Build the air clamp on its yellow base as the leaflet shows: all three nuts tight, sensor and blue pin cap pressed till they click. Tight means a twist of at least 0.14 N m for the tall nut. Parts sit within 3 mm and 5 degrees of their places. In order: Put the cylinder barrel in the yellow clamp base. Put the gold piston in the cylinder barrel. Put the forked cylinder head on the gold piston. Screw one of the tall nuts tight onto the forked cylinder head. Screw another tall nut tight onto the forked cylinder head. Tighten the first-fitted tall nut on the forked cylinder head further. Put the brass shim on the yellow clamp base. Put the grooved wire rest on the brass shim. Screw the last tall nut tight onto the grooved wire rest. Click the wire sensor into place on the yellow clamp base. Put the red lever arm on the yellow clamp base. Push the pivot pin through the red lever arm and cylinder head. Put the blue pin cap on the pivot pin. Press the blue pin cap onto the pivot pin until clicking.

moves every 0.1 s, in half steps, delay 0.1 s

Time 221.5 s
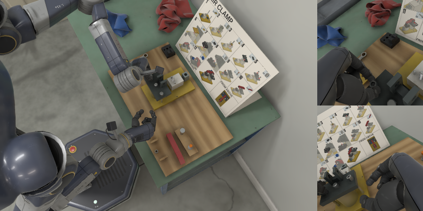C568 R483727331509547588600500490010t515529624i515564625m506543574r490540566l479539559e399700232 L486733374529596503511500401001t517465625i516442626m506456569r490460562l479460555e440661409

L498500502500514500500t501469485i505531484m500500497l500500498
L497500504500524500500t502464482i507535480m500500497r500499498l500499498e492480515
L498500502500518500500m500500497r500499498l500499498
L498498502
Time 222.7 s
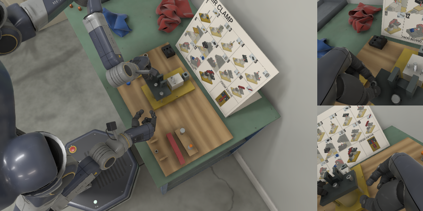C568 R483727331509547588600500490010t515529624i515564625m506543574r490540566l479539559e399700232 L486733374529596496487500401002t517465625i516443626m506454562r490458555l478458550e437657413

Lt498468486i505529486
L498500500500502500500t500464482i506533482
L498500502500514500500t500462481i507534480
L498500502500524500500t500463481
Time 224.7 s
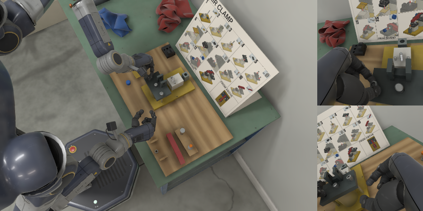C568 R483727331509547588599500490010t515529624i515564625m506543574r490540566l479539559e399700232 L486733374525596484447500415001t518465625i516444625m506455562r490457556l478458551e429648421

L498500502500512500500t496463481
L500500502500522500500
hold
L498500502500506498500
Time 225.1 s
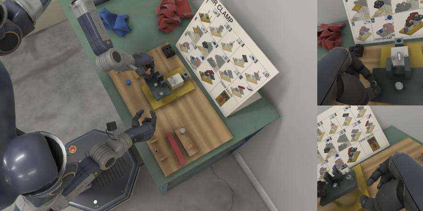C568 R483727331509547588600500490010t515529624i515564625m506543574r490540566l479539559e399700232 L486733374523596482441500419001t518465625i516444625m506455562r490457556l478458551e427647423

hold
L498500500500500500500
hold
hold
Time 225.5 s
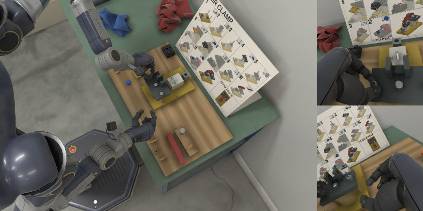C568 R483727331509547588599500490010t515529624i515564625m506543574r490540566l479539559e399700232 L486733374523596482439500421001t518465625i516444625m506455562r490457556l478458551e427647423

L498500502500514500500e491484509
L499500504500524500500
L499500504500518500500
Lt495463480i507534480
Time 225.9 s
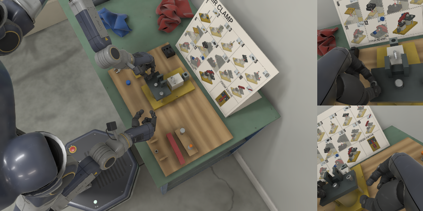C568 R483727331509547588599500490010t515529624i515564625m506543574r490540566l479539559e399700232 L486733374521596480432500426001t518465625i516444625m506455562r490457556l478458551e425645424

hold
hold
L497498504500516500500
L497498504500526500500e483476510
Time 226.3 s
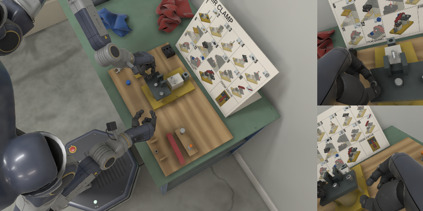C568 R483727331509547588599500490010t515529624i515564625m506543574r490540566l479539559e399700232 L486733374521596479430500428001t518465625i516444625m506455562r490457556l478458551e425644425

L497500504500520500500
hold
Lt494463481
hold
